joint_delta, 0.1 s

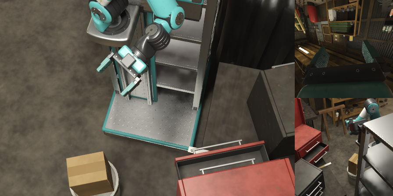R joints -69 17 142 78 18 -118, 541 14 491, 79 -54 -29, 50 84 -19, 94. Torso joints 891. Camera 1045 300 1590, -39 -14 -91, -25 97 -5

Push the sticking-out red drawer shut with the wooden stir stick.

hold
